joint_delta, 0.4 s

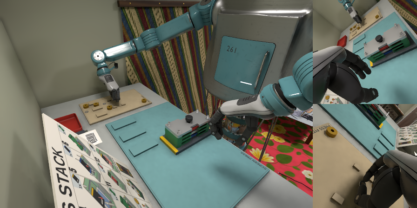R joints 59 42 -48 41 98 -86 -103, 509 -388 24, 0 0 -100, 1 100 0, 3, tips 18 33 107, 18 58 108, 7 44 65. L joints 35 43 -27 120 73 -83 -23, 414 171 151, 0 0 -100, -34 94 0, 33, tips 15 -23 125, 24 -71 126, 7 -71 125. Torso joints 321. Base. Camera 752 323 443, -49 -70 -52, -82 57 0

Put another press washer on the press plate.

R468602537807516539779497t500504498i500497498m500500501 L500500500500499500500500t500500500i500499500m500500500
